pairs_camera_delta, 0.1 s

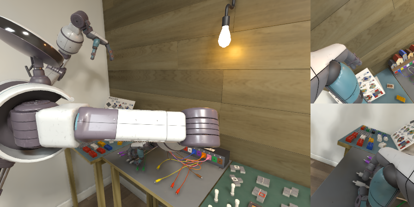R -140 364 977, -31 94 14, -71 -32 63, 8, tips 24 39 132, 26 79 135, 8 55 93. L -359 -313 1066, 2 98 22, -69 17 -71, 119, tips 21 14 152, 30 -130 154, 6 -130 154. Base. Camera 570, -2 -98 -22

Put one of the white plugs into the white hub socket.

R: position x=-1 y=+3 z=+1 rotation rx=+0.2 ry=+0.0 rz=+0.4 grip=+1 thumb thumb_x=+0 thumb_y=+0 thumb_z=+2 middle middle_x=+0 middle_y=-1 middle_z=-1 | L: position x=+1 y=+0 z=+1 | base forward=+0 left=+0 turn_left=+0.0
